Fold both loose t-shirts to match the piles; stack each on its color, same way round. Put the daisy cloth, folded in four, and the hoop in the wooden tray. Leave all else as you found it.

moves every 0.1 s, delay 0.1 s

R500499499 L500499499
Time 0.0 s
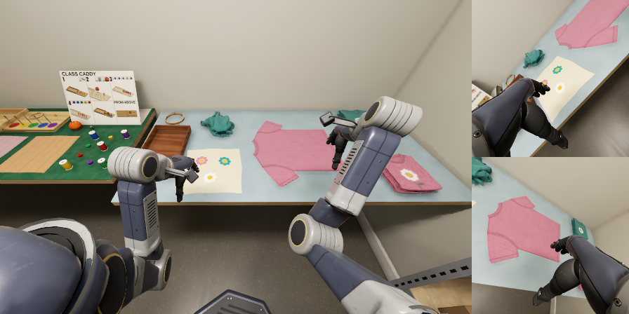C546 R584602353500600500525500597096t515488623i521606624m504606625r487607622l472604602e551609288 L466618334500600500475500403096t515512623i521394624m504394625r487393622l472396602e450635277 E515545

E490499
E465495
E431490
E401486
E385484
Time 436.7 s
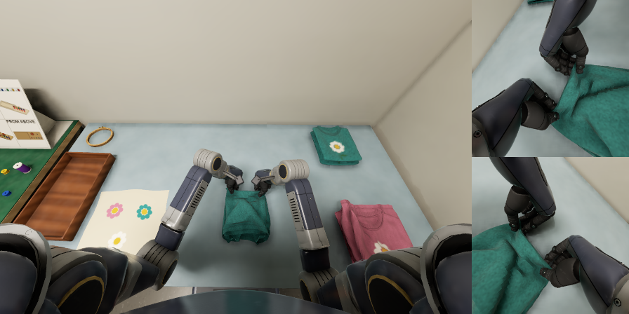C555 R530668323493595469464527589002t521535624i523554625m503549625r488547622l472549609e558636244 L503668325497595468438473426002t517465625i522448626m503449626r487453622l473451610e454635257 E500555

R502489496503500501500i499482492 L498489497503500498500
R502484496504501501500t500531485i503481492 L498484496504500497500
R502479495505501502500i503480492m502490495 L498479495504500497500
R502476494506500502500 L498476494505500496500
R502472494507500502500t499531485 L498473493506500495500
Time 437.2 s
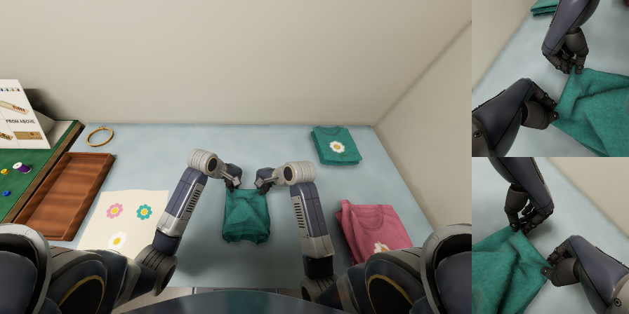C555 R530661321491596475463520591000t522538624i522555626m503549626r488547622l472549609e559636241 L503661323501597474437481425001t517465625i522448626m503449626r487453622l473451610e453635254 E500555

R501470494507500503500 L498471493506500495500
R501470494507499503500t495533485 L498470493506500495500
R501470494508498503500 L498470492505500495500
R501470494507498503500m501491495 L498470492505500495500
R501470494507499503500i493479491 L498470492506501495500
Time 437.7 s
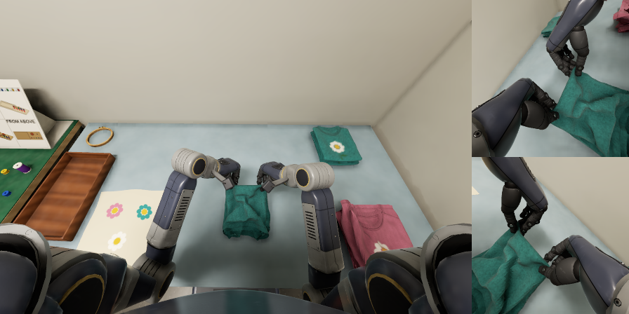C555 R530645319486598489461504592000t526538624i526555626m503547625r488547622l472549609e559635237 L502645320511598485436495423001t517464625i523447626m503449626r487453622l473451610e453635251 E500555

R501470495507499503500t494533484 L498471493506501495500
R501471495507499503500 L499472495506500495500
R501472499507498503500i495477490m502492496 L499472499505499496500
R500473502506498502500 L498473502505498496500
R500474507505499502500 L499474506505498496500
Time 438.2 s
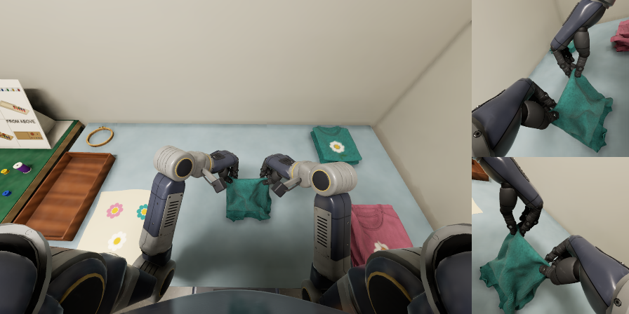C555 R530629318480598502459490591000t525539624i523556627m505546625r488547622l472549609e558636239 L502629319519598496437509423001t517464625i523447626m503448626r487453622l473451610e453635251 E500555

R501474511506499502500 L499474509504498496500m502511494
R501475514506498501500 L499475512504498496500
R501477516505498501500 L499477514504498497500
R501481515504499501500 L499480514504498497500
R500484514504499501500 L499483513503498497500
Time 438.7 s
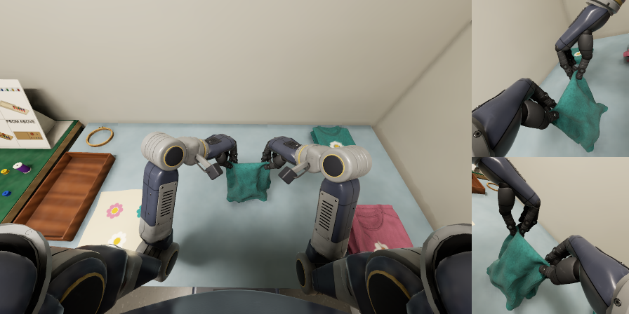C555 R531616325478597511457480588000t525539624i523556627m507546625r488547622l472549609e557635253 L502616326525597505441520422001t517464625i523447627m504448626r487453622l473451610e454634261 E500555

R500487511503499501500 L499487511503499498500
R501490508503500501500 L499490508502499499500
R501494505 L500494504501499499500
L500497501
R500499499
